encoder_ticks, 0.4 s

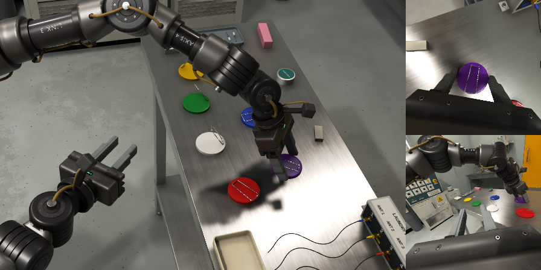R joints 83 4 -81 94 -14 1 -97, 474 261 158, -3 100 -8, 100 3 0, 33. L joints -62 145 29 58 -36 25 -46, 733 523 15, 45 6 -89, 14 -99 0, 71. Torso joints 555. Camera 922 -295 948, -31 61 -73, 87 50 5
2992,2089,1129,3116,1886,2059,949,33,1339,3698,2374,2711,1639,2335,1523,71,555

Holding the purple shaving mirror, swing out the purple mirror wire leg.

2994,2087,1129,3115,1884,2059,951,33,1348,3698,2372,2714,1633,2337,1526,58,555
